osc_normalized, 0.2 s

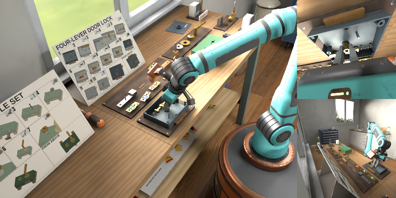R 363 453 890, 34 7 -94, -18 98 0, 17. Camera -285 1117 1737, 57 -50 -65, -69 -72 -5

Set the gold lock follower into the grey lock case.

[0.001, 0.000, -0.002, 0.000, 0.000, 0.000, 0.42]
